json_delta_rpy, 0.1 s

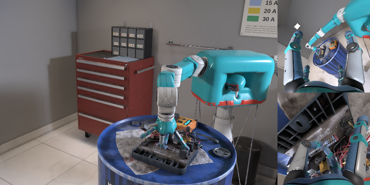R 498 -598 914, -18 8 -98, -79 58 19, 7, tips 0 -12 120, 94 0 111, 0 8 119, -91 0 113. L 424 37 1200, -38 -92 -10, -92 38 4, 126, tips 0 73 123, 73 0 123, 0 -73 123, -73 0 123. Camera 1312 -923 1397, -92 24 -30, 24 97 4

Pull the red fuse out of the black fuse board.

{"right": {"position": {"x": -5.0, "y": -6.1, "z": -0.5}, "rotation": {"roll": 0.0, "pitch": 0.0, "yaw": 0.2}, "grip": 0.02, "thumb": {"thumb_x": 0.0, "thumb_y": -1.7, "thumb_z": 1.2}, "index": {"index_x": 1.4, "index_y": 0.0, "index_z": -1.4}, "middle": {"middle_x": 0.0, "middle_y": 2.3, "middle_z": 1.6}, "ring": {"ring_x": -1.8, "ring_y": 0.0, "ring_z": -1.4}}}
